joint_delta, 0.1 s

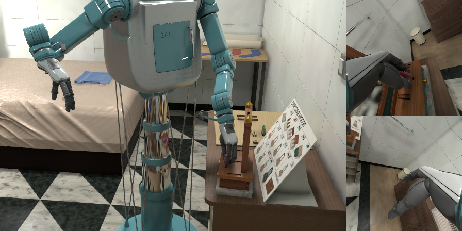R joints -43 33 71 123 76 -84 -22, 189 -540 395, -1 1 -100, 100 -1 -1, 96, tips 15 -12 123, 21 106 124, 4 106 125. L joints 30 3 -62 63 4 -45 41, 452 -20 115, 1 -1 -100, -93 38 -1, 13, tips 15 -31 124, 24 -60 126, 7 -59 126. Torso joints 555. Base. Camera 1310 -1065 832, -69 62 -38, 66 75 1

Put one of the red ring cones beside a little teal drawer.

Rt500500500i500500500 L499495500482496514501487t503479493i497514495m500509496 B500500500
